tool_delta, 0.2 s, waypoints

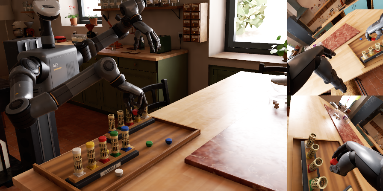R -56 425 1152, 0 100 0, 100 0 5, 19, tips 17 29 123, 25 67 124, 6 64 125, -13 40 58. L -4 215 1461, 0 100 0, -80 0 59, 96, tips 17 13 122, 29 -106 123, 6 -107 125, -18 -107 121. Camera 549, -1 30 95, 100 4 0

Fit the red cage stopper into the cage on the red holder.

R527484472500500500485t501507498i500497499m500497498r500501499
